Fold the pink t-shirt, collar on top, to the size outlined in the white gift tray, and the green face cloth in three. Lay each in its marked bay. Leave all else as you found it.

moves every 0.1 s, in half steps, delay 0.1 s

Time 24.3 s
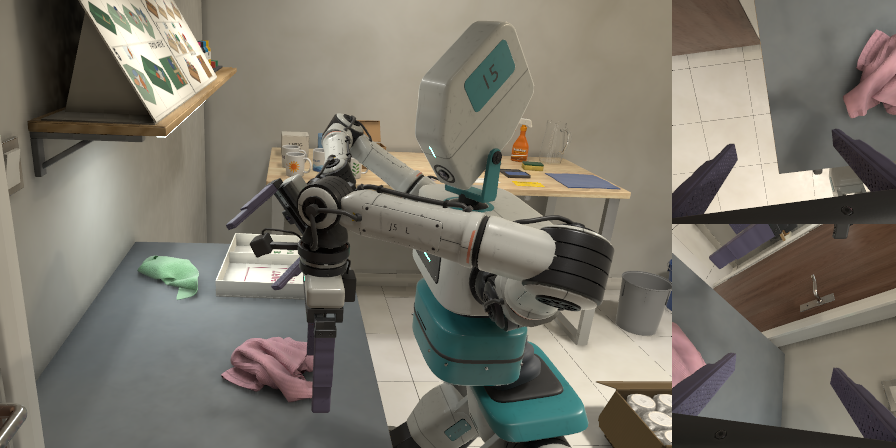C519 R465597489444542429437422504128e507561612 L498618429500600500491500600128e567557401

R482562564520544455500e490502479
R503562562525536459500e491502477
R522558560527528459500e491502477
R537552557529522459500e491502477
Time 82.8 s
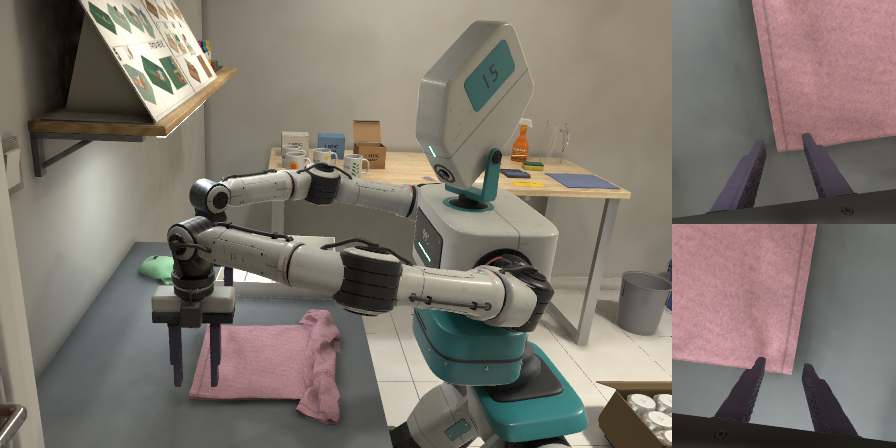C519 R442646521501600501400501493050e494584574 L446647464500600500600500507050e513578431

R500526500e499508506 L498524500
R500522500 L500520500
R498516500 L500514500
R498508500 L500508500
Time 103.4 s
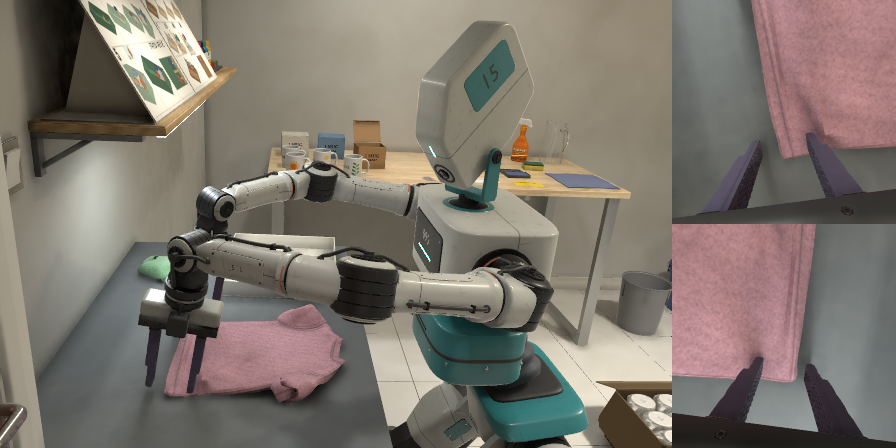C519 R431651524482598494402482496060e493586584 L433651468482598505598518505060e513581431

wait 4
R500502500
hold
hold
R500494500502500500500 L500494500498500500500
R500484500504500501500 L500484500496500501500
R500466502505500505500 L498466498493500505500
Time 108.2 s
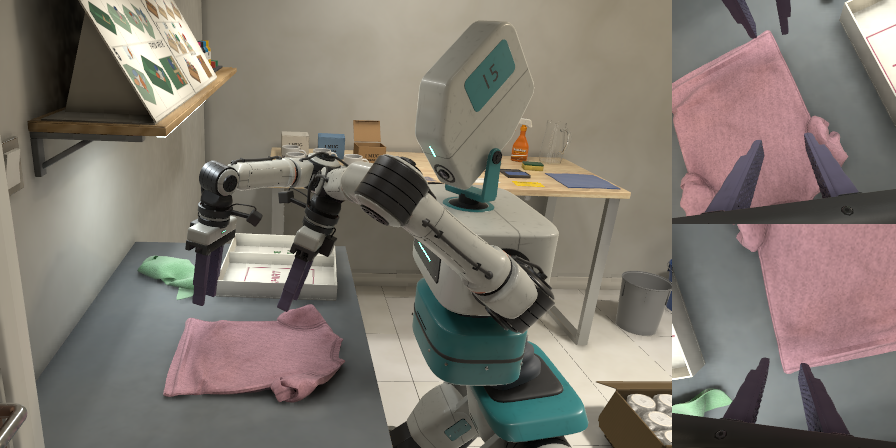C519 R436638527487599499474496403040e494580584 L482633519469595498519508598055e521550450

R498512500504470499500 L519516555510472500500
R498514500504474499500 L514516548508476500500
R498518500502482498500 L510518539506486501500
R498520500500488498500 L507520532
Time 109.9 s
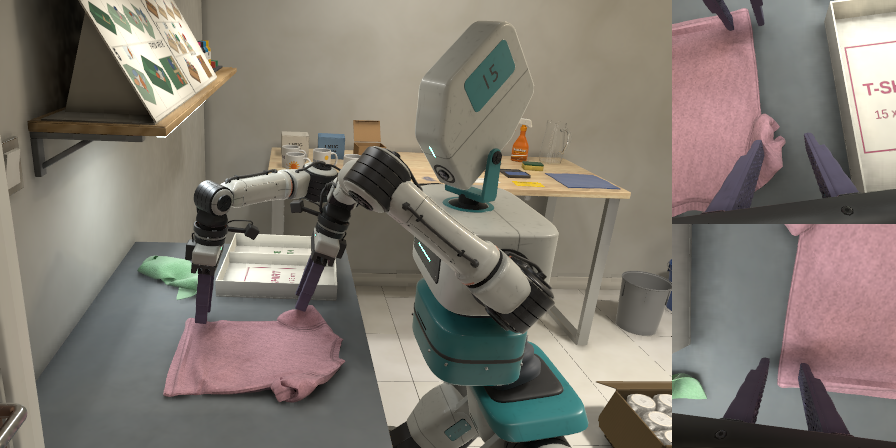C519 R435648527490599500504500400040e493585582 L487643539469595499495500600055e518552471

R500510500 L500522510
R500510500 L499522512
R500510500 L497520512
R500510500 L498520510
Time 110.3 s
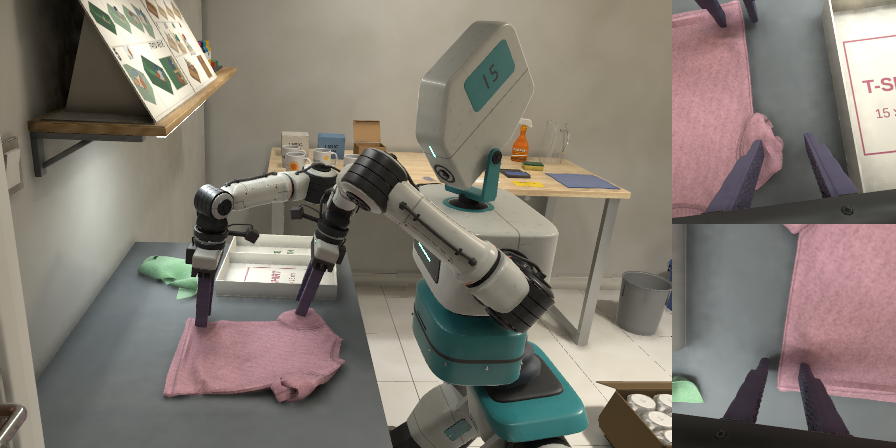C519 R435650527489599500504500400040e493586583 L487648541469595499495500600055e517554474

R500510500 L500518510
L500512508
R500504500 L499508506
hold
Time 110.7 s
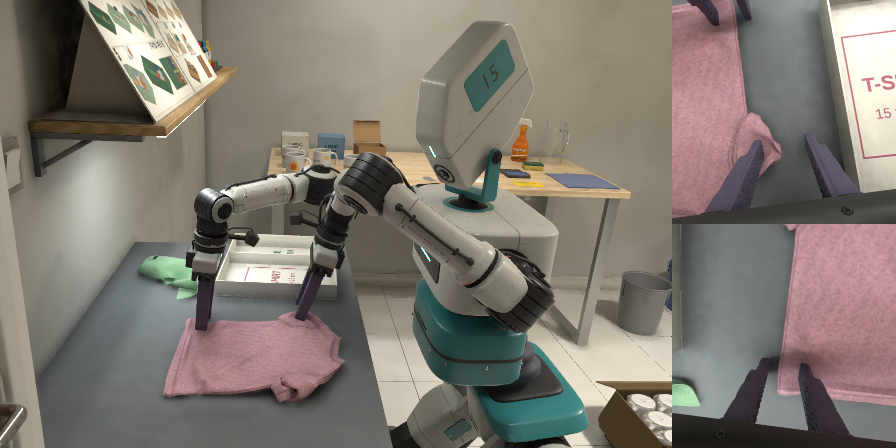C519 R435652527489599500504500400040e492587583 L486651543469595498495500600055e516556476

hold
hold
R500502500500500500497 L499504504502500498497
L500504502
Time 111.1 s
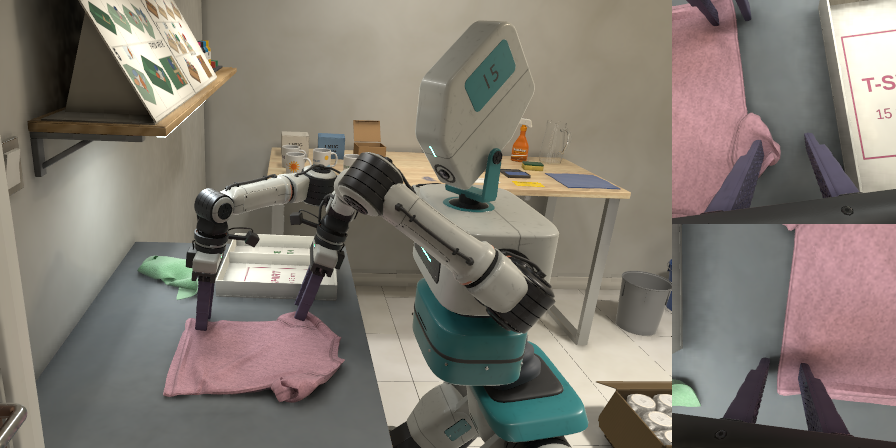C519 R435652527489599500504500400040e492587583 L486651543469595498495501600056e516556477

hold
L502504502502502500497
R498502500500500500497
L502504502502500500497
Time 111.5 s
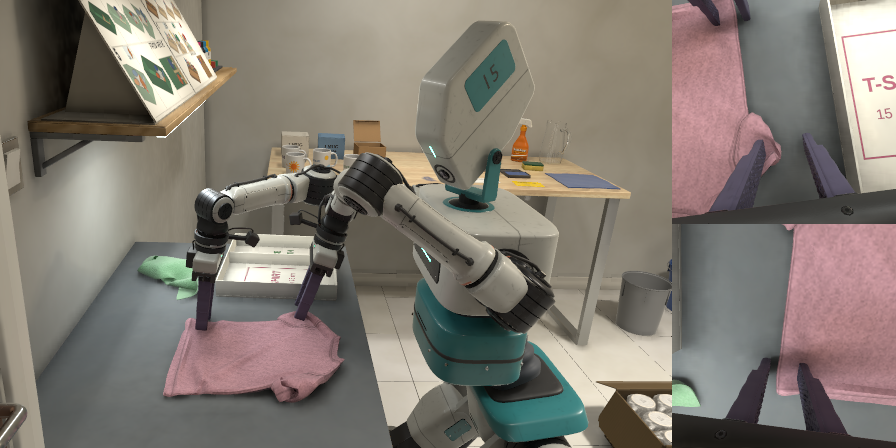C519 R435652527489599500504500400034e492587583 L486651543469595498495501600051e516556477

R500502502500500500497
L499506504502500498497
R500502502500500500497
L501504504502502500497
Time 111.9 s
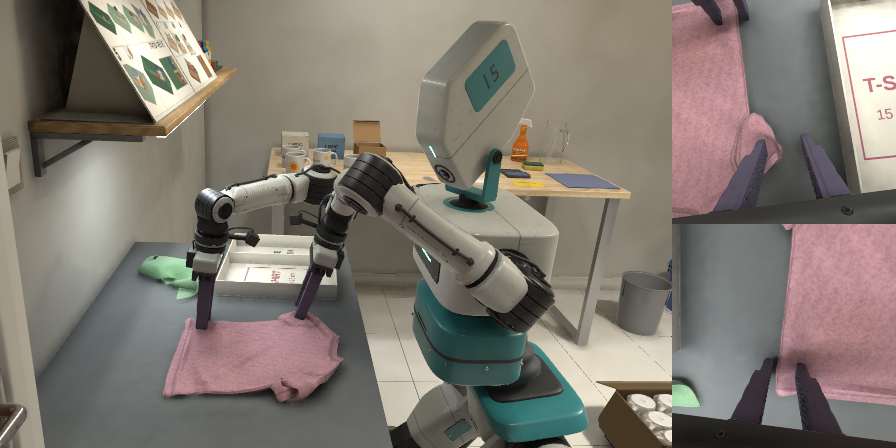C519 R435652527489599499504500400029e492587583 L486652543469595498495501600046e516556477

R498502500500500500497 L501504504502502500500
L501504504502500498497
R500502500502500500497 L502506502502500498500
L502504502502500500497
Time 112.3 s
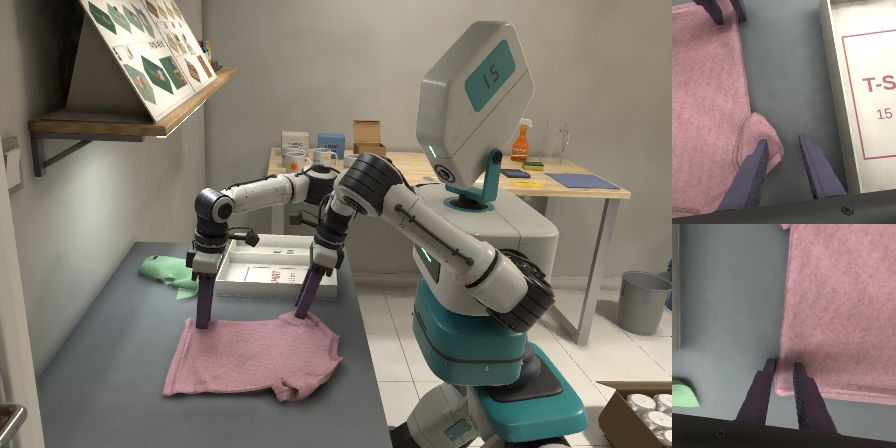C519 R435652527489599499504499400023e492587583 L486651543469595498495501600041e516556477

R500502502500500500497 L501504504
L501506504502502498497
R500502502500500500497
L501504504502500498497
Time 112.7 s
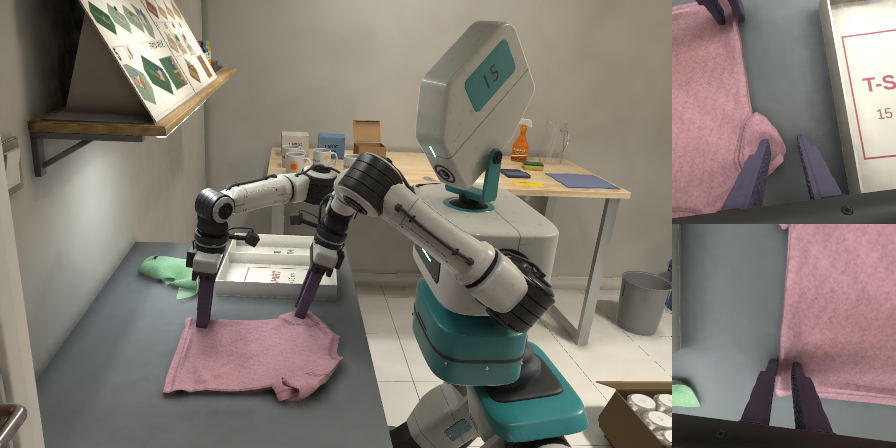C519 R435652527489599499504500400017e492587583 L486652543469595498495501600036e516556477

R498502500500500500497
L501506504502500500497
R500502500500500500497
L500504502502502500497
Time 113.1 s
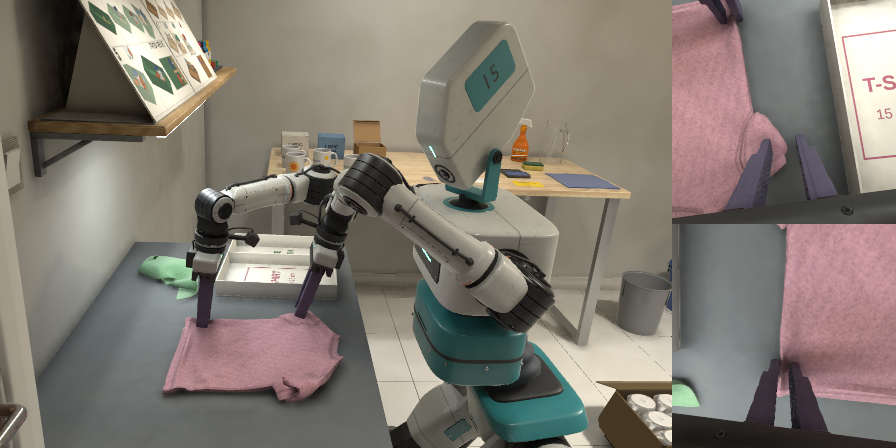C519 R435652527489599499504500400012e492587583 L486652543469595497495501600032e516556477

R500502502500500500497
L501506504502500498497
R498502502500500500497
R498502500 L501504504502500498497
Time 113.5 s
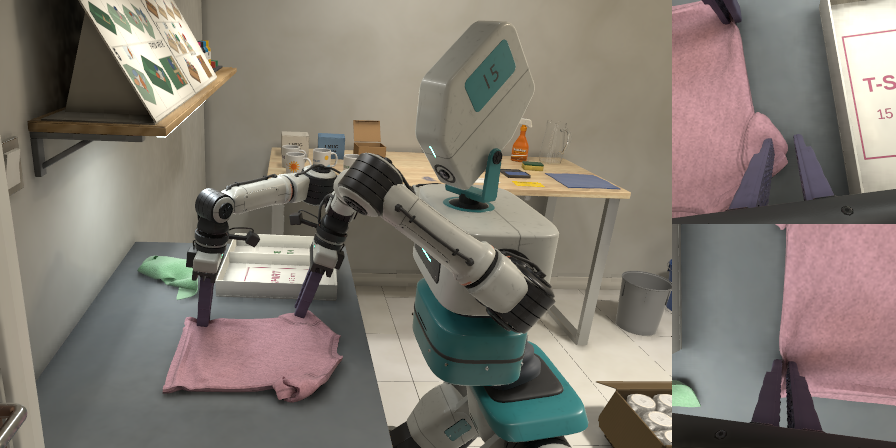C519 R435652527489599499504500400003e492587584 L486651543469595498495501600027e516556477

hold
L499506504502502500497
hold
L501504504502500500497
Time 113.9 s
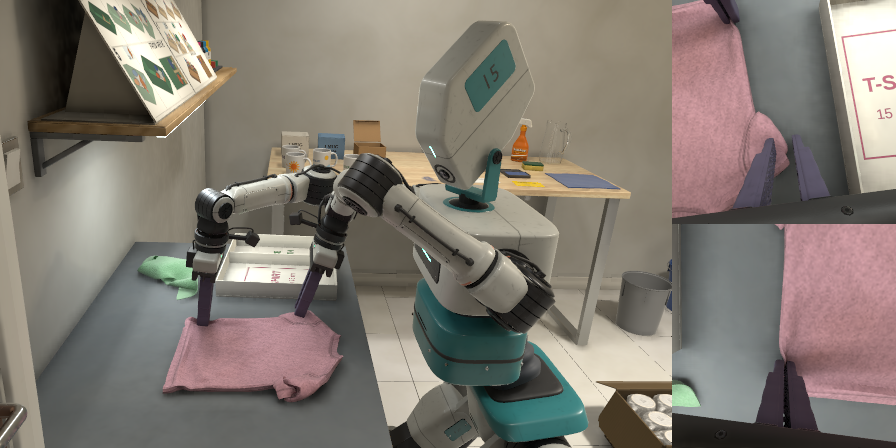C519 R435652527489599499504500400003e492587583 L486651543469595498496501600023e516557477

hold
L501506504502500498497
hold
L502504502502502498497
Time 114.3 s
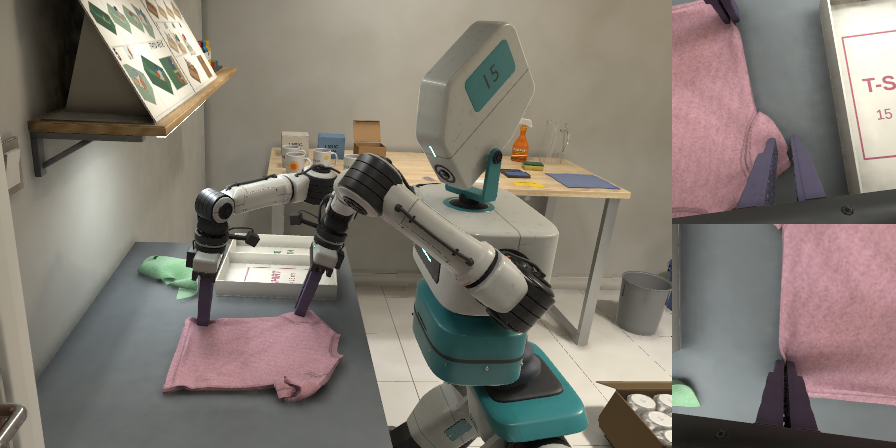C519 R435652527489599499504500400003e492587583 L486651543469595498495501600018e516556477

hold
L501506504502500500497
hold
L501506504502500500497
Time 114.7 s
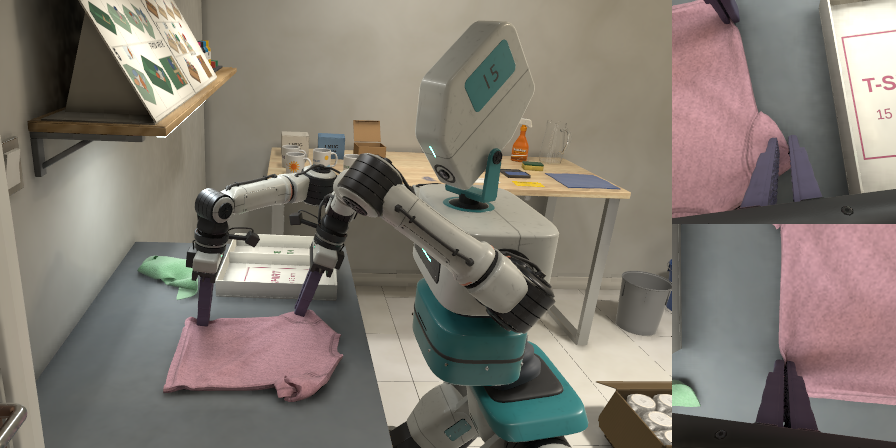C519 R435652527489599499504500400003e492587583 L486651543469595498495501600014e516556476

hold
L501506504500502498497
hold
L501506504502500498497
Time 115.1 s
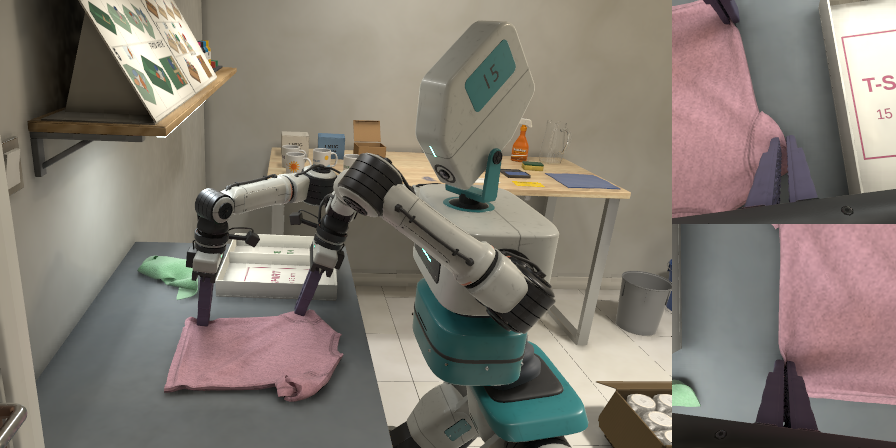C519 R435652527489599499504500400003e492587583 L486651543469595498495501600009e516556477

hold
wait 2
L500506500
R500502498
L500506498
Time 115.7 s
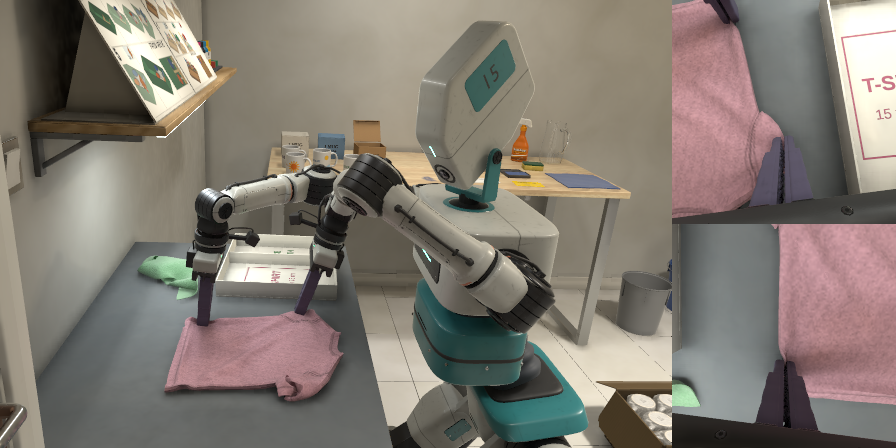C519 R435652527489599499504500400003e492587583 L486651543469595498495500600003e515557476

R499502496
R499502496500500500496 L500506498
L501506496
R498502498 L501506494
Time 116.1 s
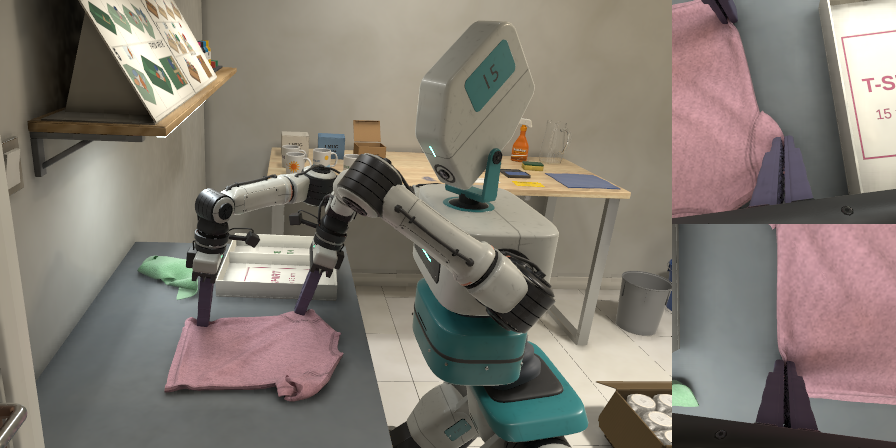C519 R435652526489599499504500400003e492587583 L486651543469595499495500600003e515557476

R499502496500500500508
L501506494
R498502498 L500506492
R499502496
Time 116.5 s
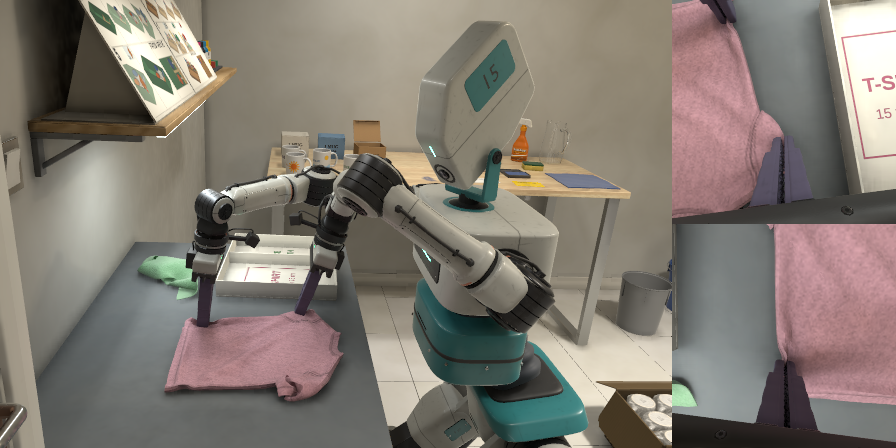C519 R435652526489599499504500400003e492587582 L486651543469595499495499600003e515556475

L500506492498500500500
R499502496 L502506492
L500506490
R499502496
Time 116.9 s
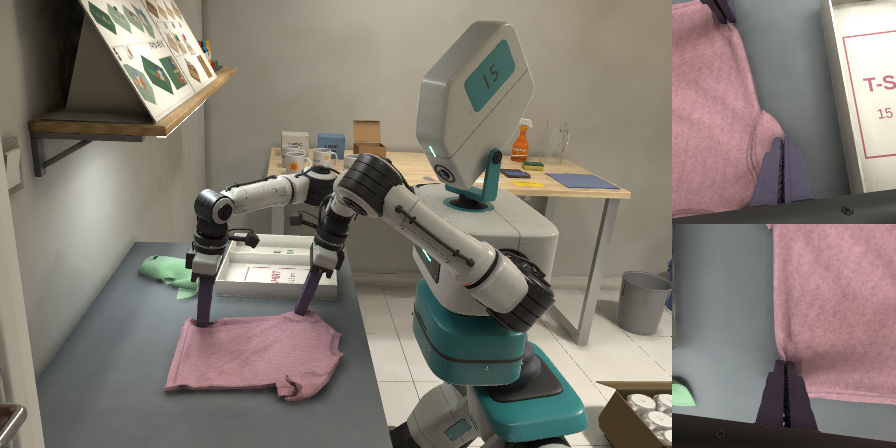C519 R435652525489599499504500400003e492587581 L486651542469595499496499600003e515556475

R499502496 L500506490e504494501
R501502496
R501502496 L502506492
R499502496 L502506492
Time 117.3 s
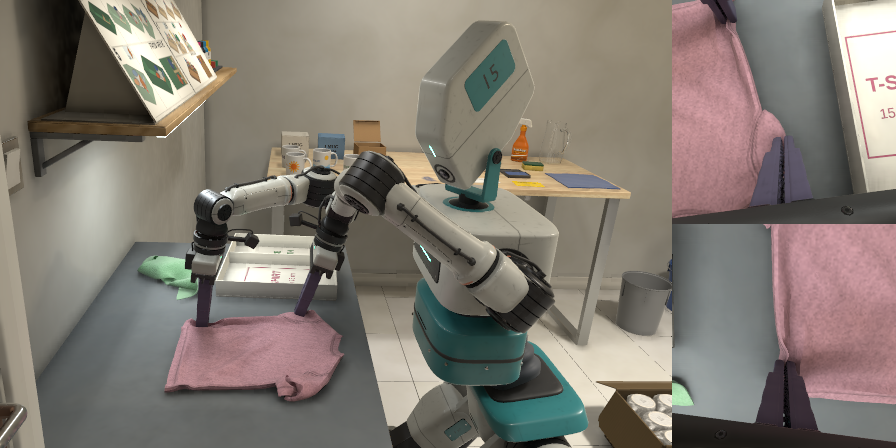C519 R435652524489599499504500400003e493588581 L486651542469595499496499600003e516555474

L500506490
R499502496
L500506492
R501502496 L500506490
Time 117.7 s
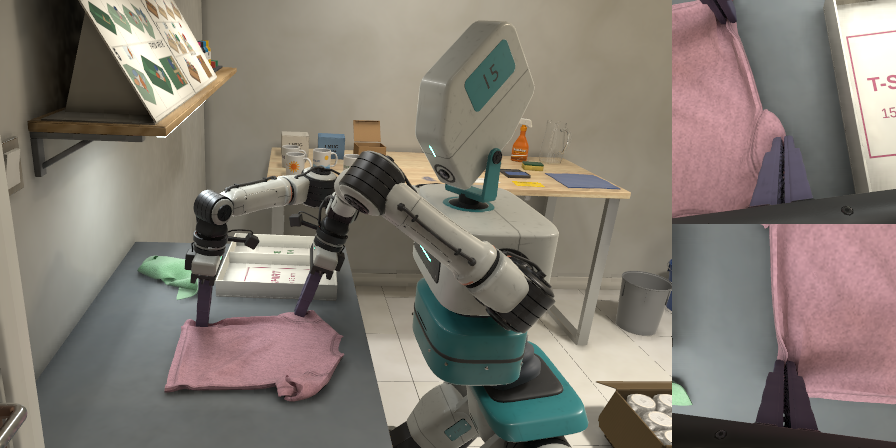C519 R435652524489599499504500400003e493588580 L486651541469595499496499600003e516555474

hold
R499502496 L500506492
R499502496 L500506492
L500506490
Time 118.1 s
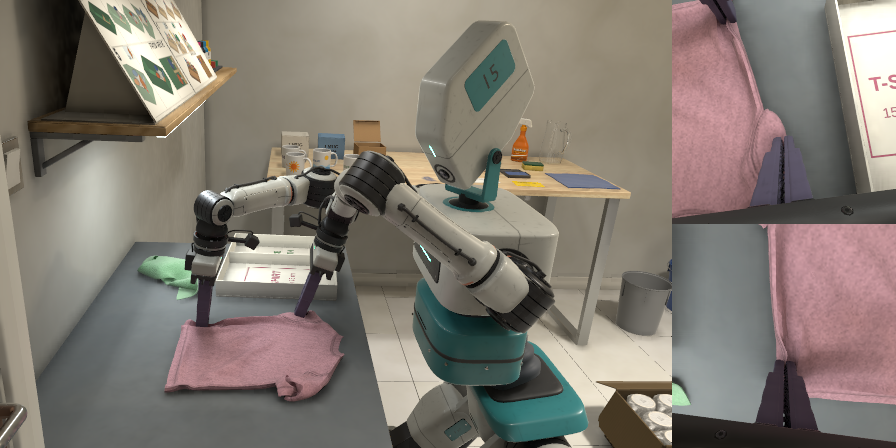C519 R435652523489599499504500400003e493588579 L486651540469595499496499600003e516555473

L500506490
L500506490
hold
L500506490
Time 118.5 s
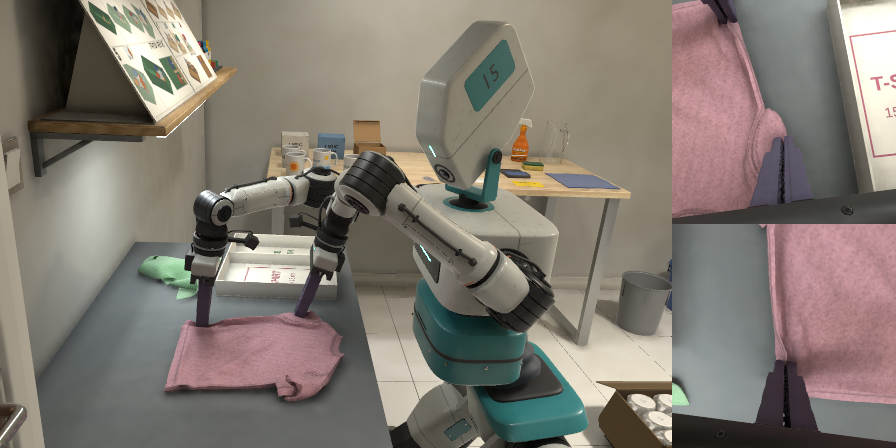C519 R435652523489599499504500400003e493588579 L486651540469595499496499600003e516555473

hold
L500506490
hold
L500506490
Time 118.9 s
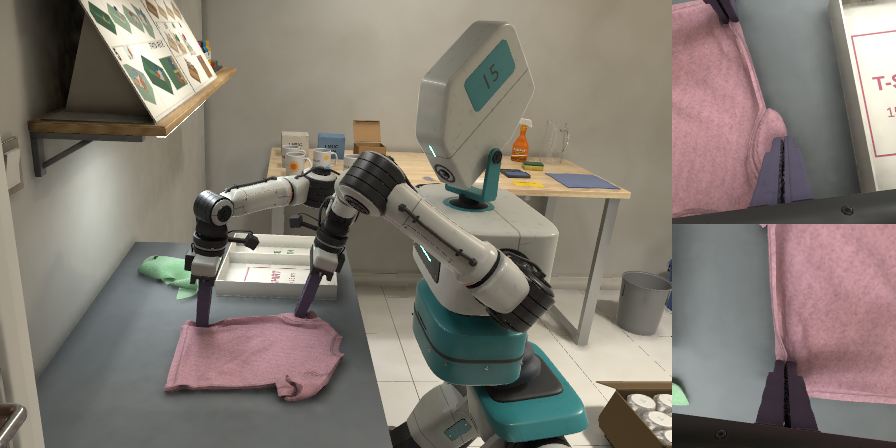C519 R435652523489599499504500400003e493588579 L486651539469595499496499600003e516555472

hold
L500506492
L500506492
hold
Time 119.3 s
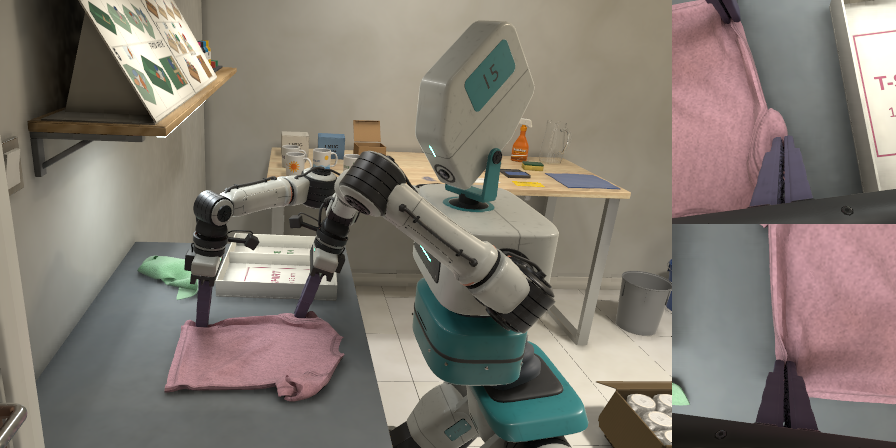C519 R435652523489599499504500400003e493588579 L486651538469595499496499600003e516555472

L502506492
hold
hold
R498502498500500500504 L499504494498500500497
R498500498 L499500494500500500500
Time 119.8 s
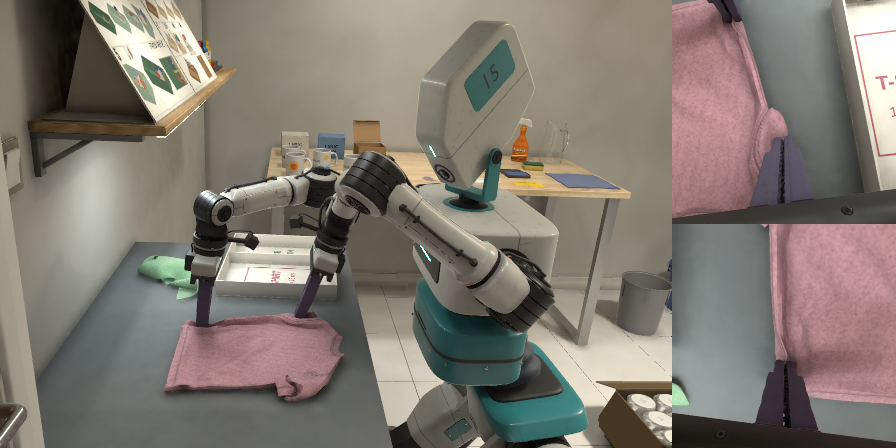C519 R435652523489599499504500400003e493588579 L486651538469595499496499600003e516554471

R500496498 L502494492
R500492498 L502486492502500498504
R500490498500500502500 L500476492504500499500
R499488496501500504500 L500472490506500499500
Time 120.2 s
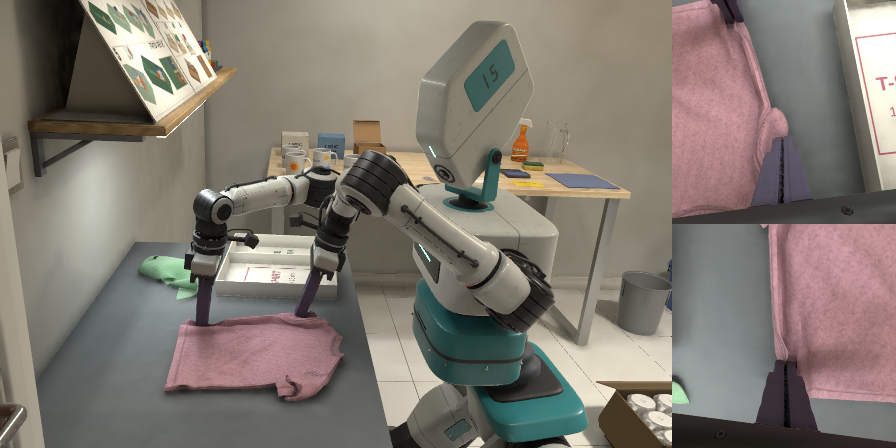C519 R435651522489599499504500400003e493587579 L487649537469595501496498600002e517554469

R499486496501500504500 L501472486506500501500
R499486494 L503472484506500501500
R500488492502500502500 L502474480508500500500
R501488488503500505500 L502476474509500498500
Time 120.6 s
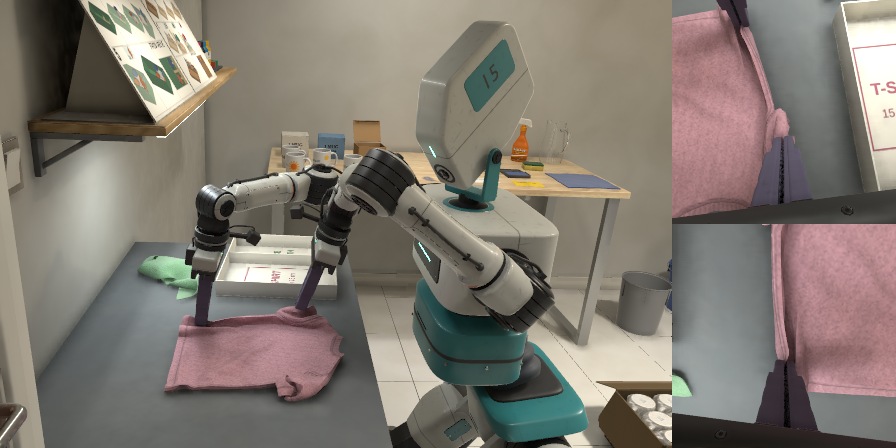C519 R435648521486599500504500400003e493586579 L487643534468595505496493600002e518551462

R501488486 L503476468510500500500
R501488484503500503500 L503478466510500500500e519492441
R502492482505500503500 L504482462510498500500
R502494480505500503500 L503486460510498500500
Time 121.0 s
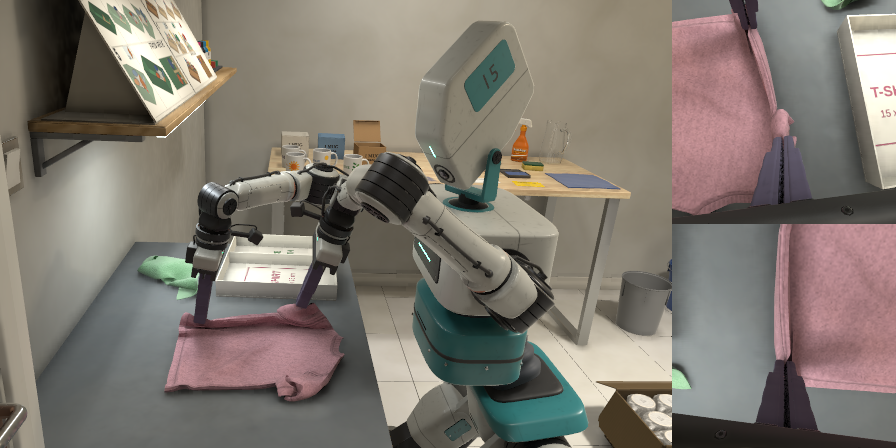C519 R435646518484599502504503400003e494584575 L488638527468594513496485599002e521550450

R500496482503500503500 L502492462510500500500
R500498482503500503500 L502498464511500498500
R501500484503498503500 L501504466510500500500
R501502484503498503500 L503508466510500500500
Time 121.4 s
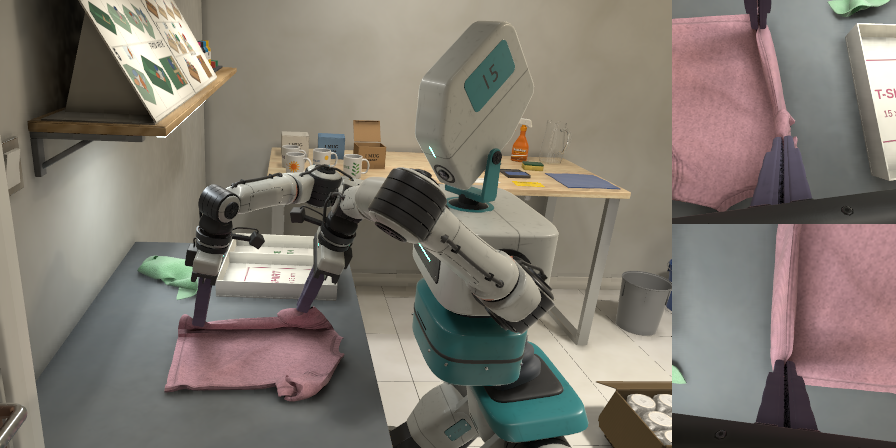C519 R436645514482598505504506400003e495584570 L488636518468593521495477597002e526552436

R501504484503500503500 L503514468508500500500
R501504484503500503500 L501516467510500500500e519518451
R501504486503500503500 L503518470510500500500
R501504488503500503500 L504516472510500500500
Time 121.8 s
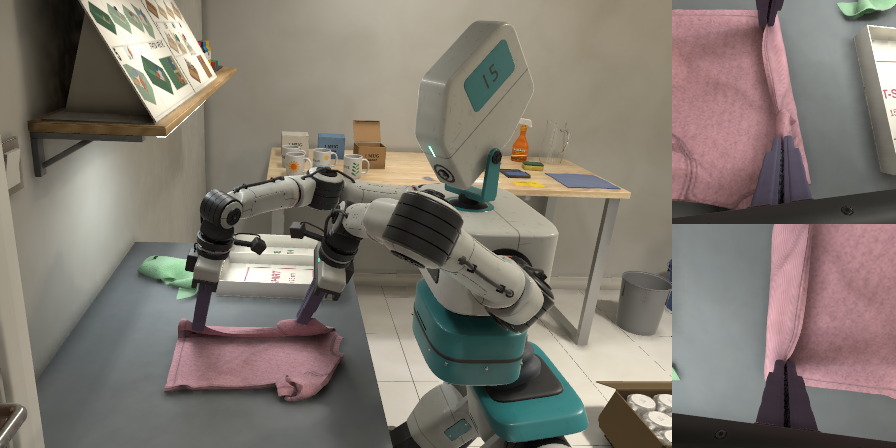C519 R436646510479598507505509400003e496584565 L489639511468590528496469595002e529556424

R501508488505500503500 L502518474508500500500
R501508488 L501520478508500500500
R500508490504500501500 L500522482508500500500
R502508492504500501500 L500522484508500500500
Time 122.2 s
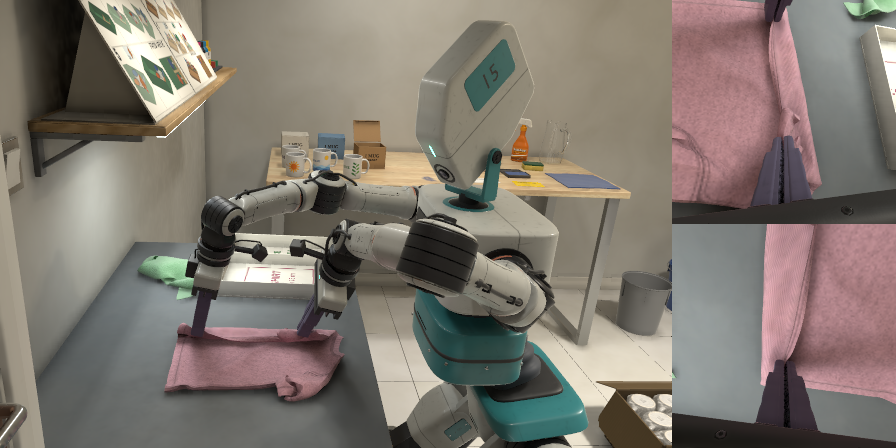C519 R436647508478597510504512401003e497585561 L490644506468588534496463593002e533562415

R501508494 L501518486508500502500
R501506496502500502500 L502514490506500501500
R500504498 L501510496
R500502498 L500506498
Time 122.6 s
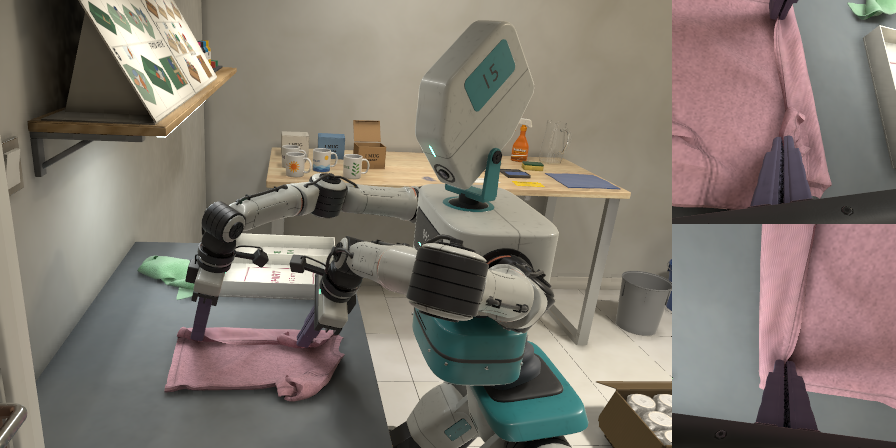C519 R436649507477596512504514401003e498586558 L490647503467586538496458591002e536567410

L500504498
hold
hold
hold
R500500500500500500524 L500498498502500500528
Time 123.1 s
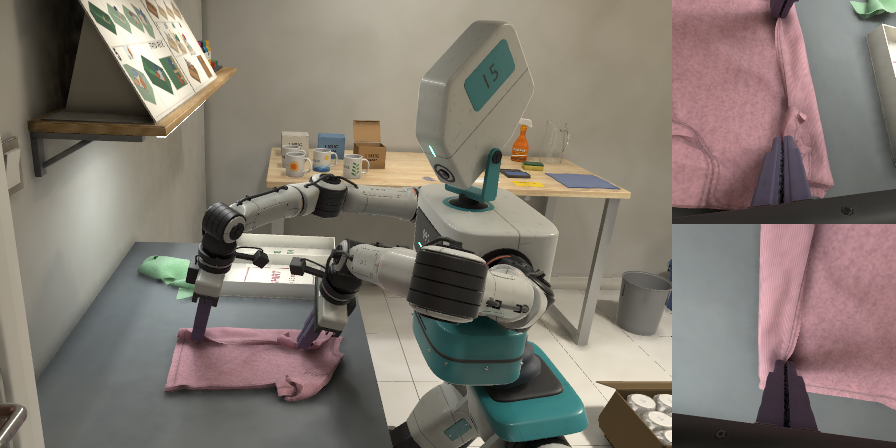C519 R436649507477596512504514401003e498586558 L490648503467586538496458591002e536568409

R500500498 L501498496
hold
R500500498 L499500496
hold
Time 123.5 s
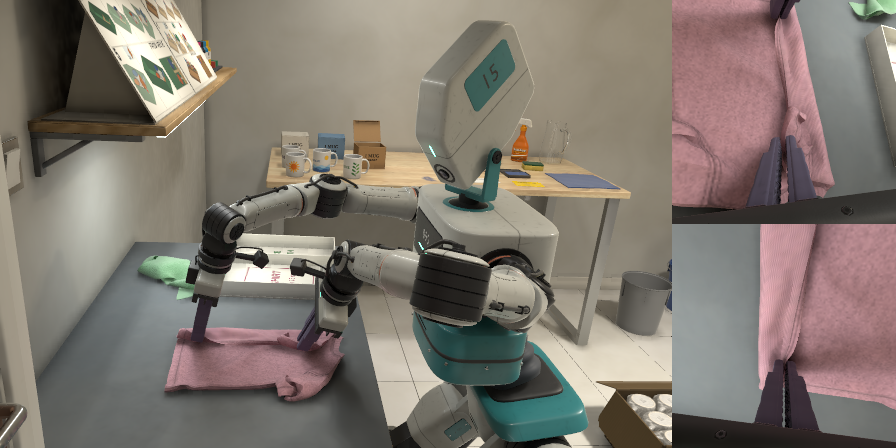C519 R436649506477596512504513401015e498586558 L490648502467586539496458590018e537568408

hold
hold
hold
hold
R500498490 L501498494
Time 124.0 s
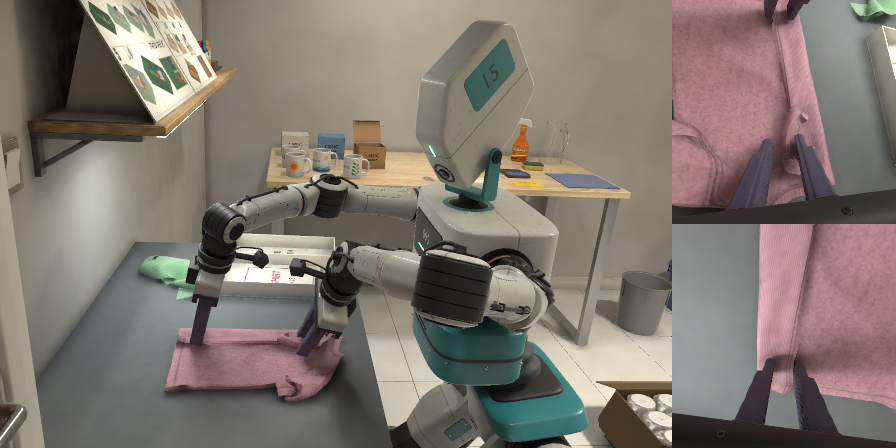C519 R436649506477596512504514401027e498586558 L490648502467586539496457590030e537568408

R502494480496500501500 L501496486
R504486474491500502500e503486497 L500490471
R504478474487504503500 L498484463
R509472479481512502500 L497478458497500497500
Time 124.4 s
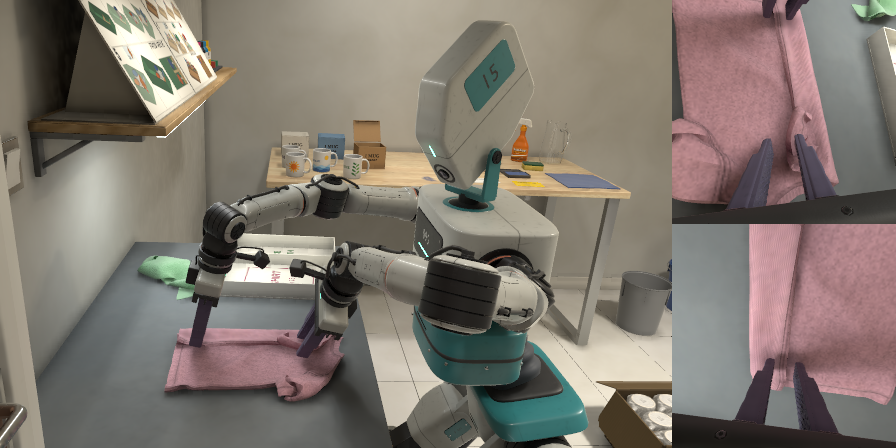C519 R437647503476597509504511401027e499585556 L490647499467586539496457590030e540570405

R510470490478518499500 L495474456493500496500e530496484
R513470497476520499500 L494468460493500496500e529492488
R517470498478520497500 L494464462493500496500
R517470498480518498500 L491462465492502498500
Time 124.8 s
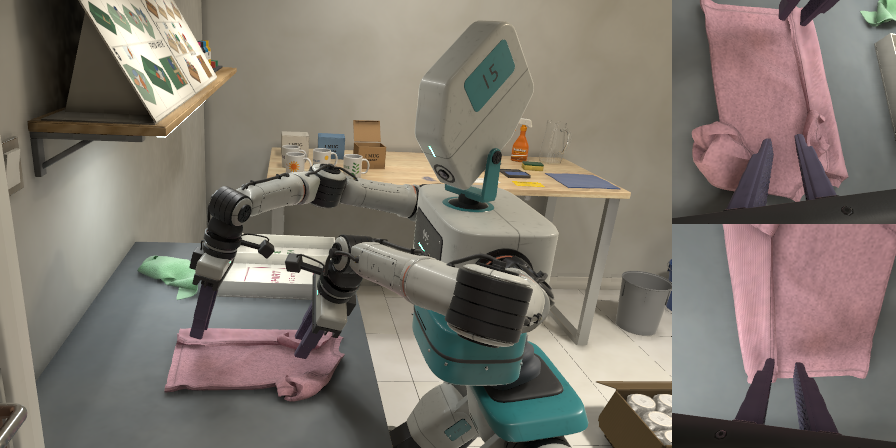C519 R439641500476597497492495400027e497581564 L489641490469588536495461592030e548570401

R516472500482516498500 L492462472492502498500
R512480501486512499500 L494470482
R508488500490506500500 L496482491496500499500
R504496499496502499500 L497492495
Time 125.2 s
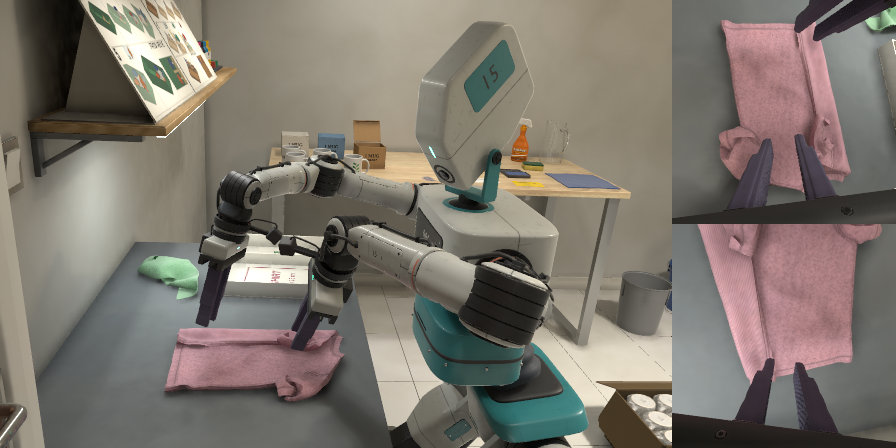C519 R443635500476596487481482404027e495579574 L488633484470590532496465594030e551569400

hold
hold
R500500502
hold
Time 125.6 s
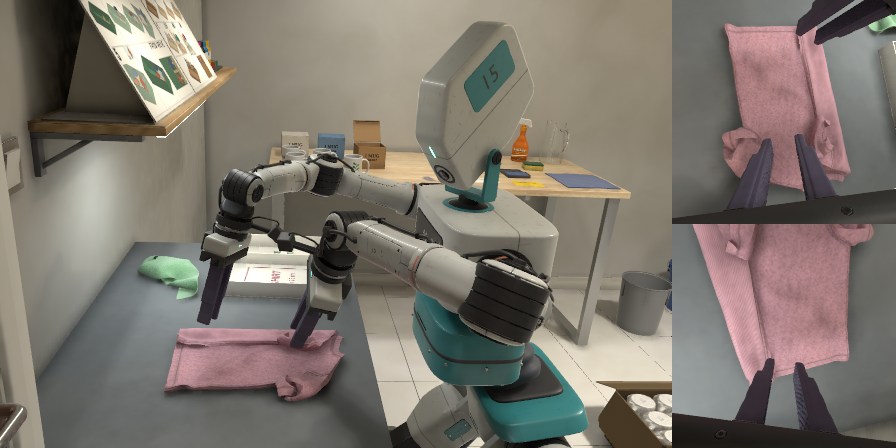C519 R443635499476596485480480404027e495579575 L488632483471590531496466594030e550569400

hold
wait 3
R502498502498502500516 L499500496500500500504
R505498505498506500500 L498500491
R510496510498510500500 L496498483
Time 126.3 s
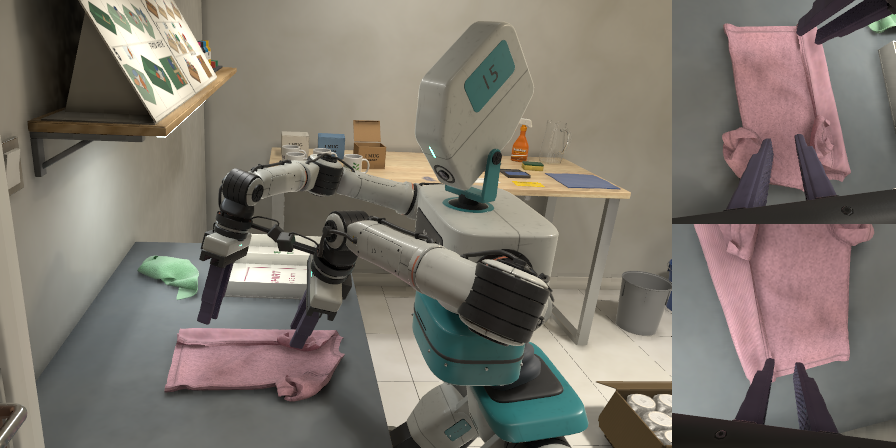C519 R443634500476596485479480404027e495579575 L487632483471590531496466594030e551569400

R517496514497514497500 L495498476498500500500
R523494517495520497500 L493498468496500499500
R526494520493526496500 L490498461496500499500
R533494519491530494500e504486538 L488498454494500499500e514504491
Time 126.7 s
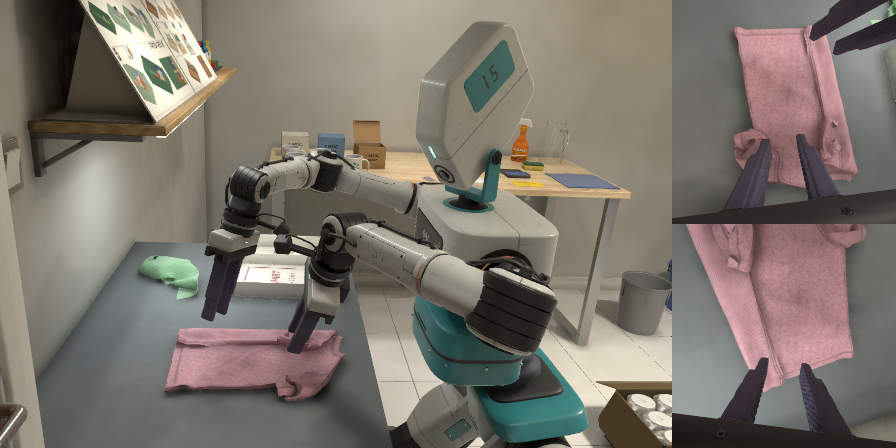C519 R447633503476596485468478408043e495577580 L486632478471591530496467594034e553571398

R536494520489532494500e504484538 L484498451494500501500
R538494521489534494500 L480496453494500501500
R537494516489536494500 L477498454494500501500
R536494514489536494500 L476498458494500499500
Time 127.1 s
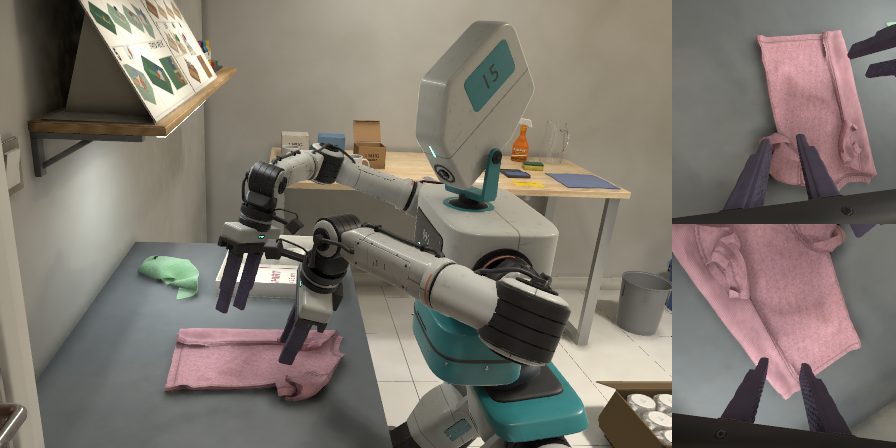C519 R454632507476596483447472420043e495575589 L483631468471592527496471596034e556573396

R536496512491536494500 L476498462494498499500
R535496510491536494500 L476500468494498501500
R536496506489536494500 L475500474492500500500
R534498503489536494500e507486514 L471500481492500500500
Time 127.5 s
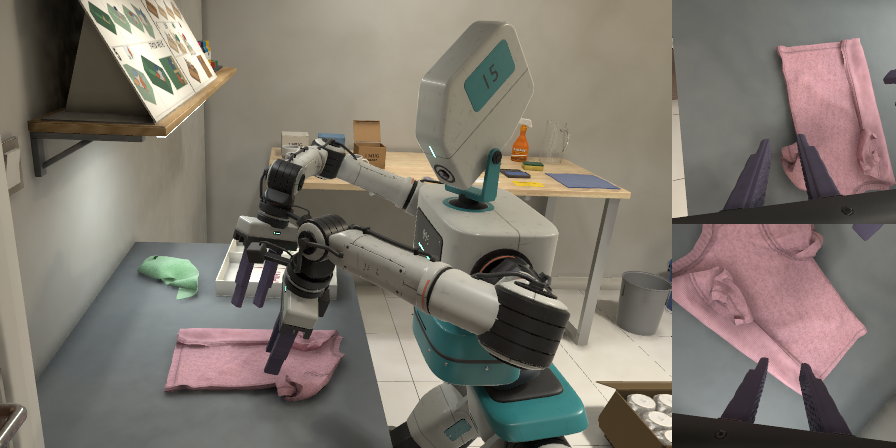C519 R462631510475595483426469440043e496573595 L478631459471593523495475597034e556574396

R534500503489536494500 L470500489494500501500
R534500501490536492500 L469500493
R533502497490536492500 L466500499498498502500e478486516
R535502491492536492500 L459502501498498502500e473484519
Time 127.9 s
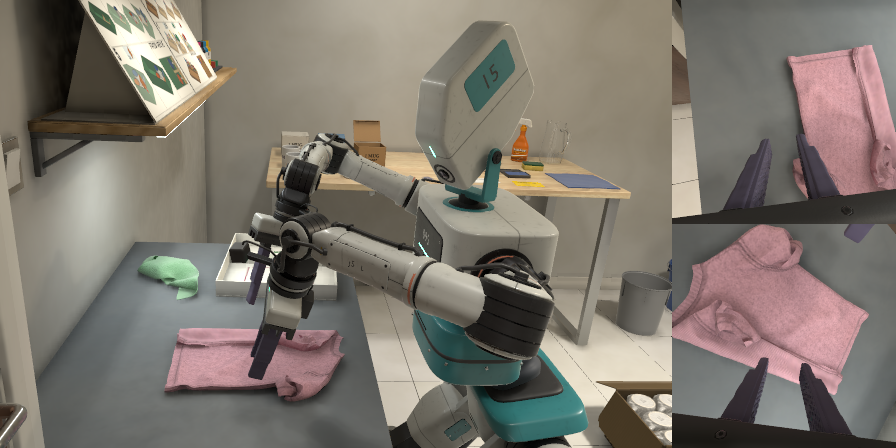C519 R469631511474595482412469465043e498571597 L472631456472594519496479598034e551572399

R536504485492536492500 L454502502498498502500e469488522
R537504480490534492500 L450506503498498502500e466492523
R536504475489534494500 L448506505e464494525
R535504473489536494500 L447506507498498502500e463494527
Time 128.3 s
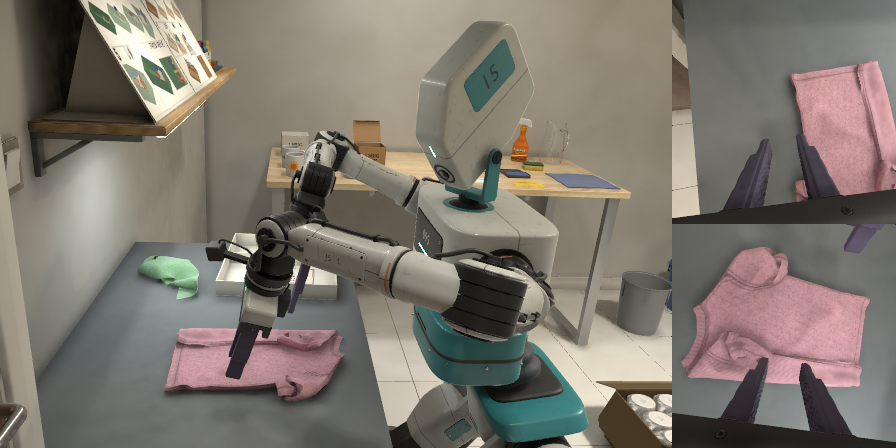C519 R477631508475595482404473492043e498569595 L462632456471594517494480598034e544569403

R533508470490536492500 L447506507497498503500e463496527
R532508468490534492500 L449508507e465498527
R528506465489534494500 L454508506500498502500
R524506464489536494500 L459508507498498502500
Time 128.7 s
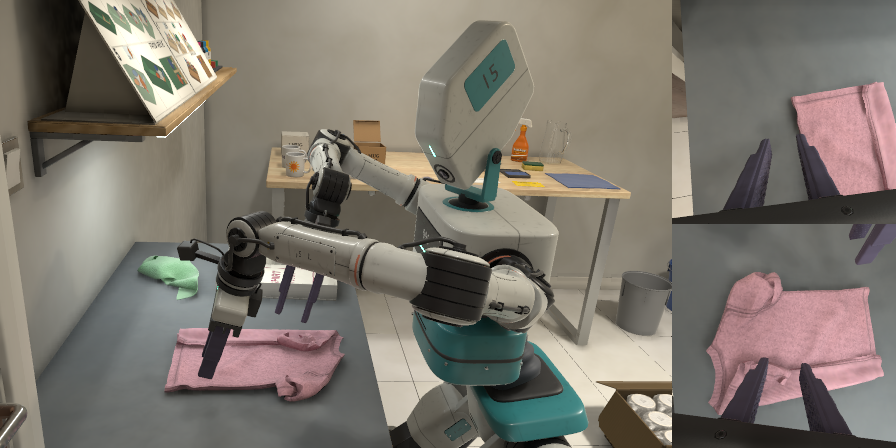C519 R485633502475595481404479520043e498567590 L451633458470594515494482598034e536568409

R520508465489534494500 L465508509
R516508467492532492500 L474510509498498502500
R509508467492532492500e503494466 L480510508
R507508469491530494500 L486510509498498502500
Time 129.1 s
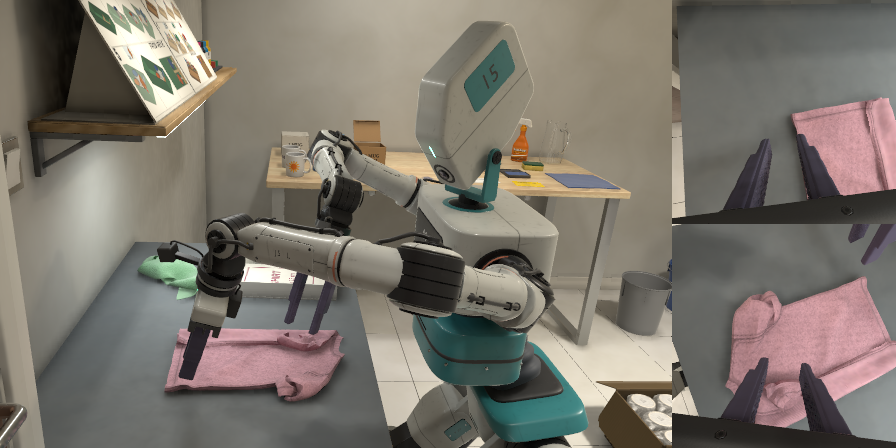C519 R489634494475595481412486545043e499566582 L443635459469594514492483598034e530569414

R505508468493526494500 L489510512
R505508466493524494500 L490512510498500502500
R506510464493524494500 L490514510498500502500
R506510464493524494500 L491516512
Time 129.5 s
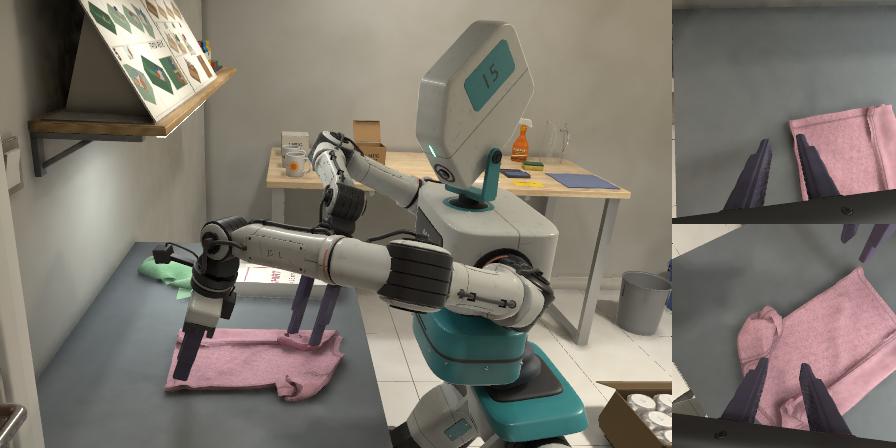C519 R491636487475595481423493563043e500566575 L440637462469594512492485599034e527569417

R504510464493526494500 L493516513498498500500
R502512462493526494500 L493518513496498499500
R504512462491524494500 L493518515
R504512462491524496500 L495520515498500502500
